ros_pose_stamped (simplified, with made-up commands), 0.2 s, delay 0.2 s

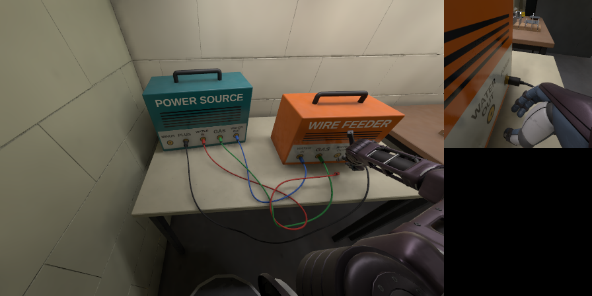R 309 -710 870, 53 -16 -83, -51 -85 -16, 26, tips 13 20 104, 20 58 105, 5 59 105, -8 34 55, -18 33 50. Base. Head -24 43. Camera 125 -38 1362, 67 -30 -68, -41 -91 0
pose: {position: {x: 0.3087, y: -0.7098, z: 0.8698}, orientation: {x: -0.917, y: 0.276, z: -0.288, w: 0.000}}
gripper: {position: 0.0257}
thumb: {thumb_x: 0.0130, thumb_y: 0.0202, thumb_z: 0.1044}
index: {index_x: 0.0198, index_y: 0.0581, index_z: 0.1049}
middle: {middle_x: 0.0053, middle_y: 0.0589, middle_z: 0.1053}
ring: {ring_x: -0.0081, ring_y: 0.0337, ring_z: 0.0554}
little: {little_x: -0.0178, little_y: 0.0331, little_z: 0.0503}
base: {forward: 0.0000, left: 0.0000, turn_left: 0.000}
head: {pan: -0.421, tilt: 0.750}

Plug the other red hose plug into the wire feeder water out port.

pose: {position: {x: 0.2907, y: -0.7002, z: 0.8745}, orientation: {x: -0.888, y: 0.392, z: -0.238, w: 0.041}}
gripper: {position: 0.0261}
thumb: {thumb_x: 0.0128, thumb_y: 0.0196, thumb_z: 0.1040}
index: {index_x: 0.0198, index_y: 0.0582, index_z: 0.1049}
middle: {middle_x: 0.0054, middle_y: 0.0591, middle_z: 0.1054}
ring: {ring_x: -0.0081, ring_y: 0.0337, ring_z: 0.0547}
little: {little_x: -0.0176, little_y: 0.0331, little_z: 0.0503}
base: {forward: 0.0002, left: 0.0000, turn_left: 0.001}
head: {pan: -0.420, tilt: 0.753}
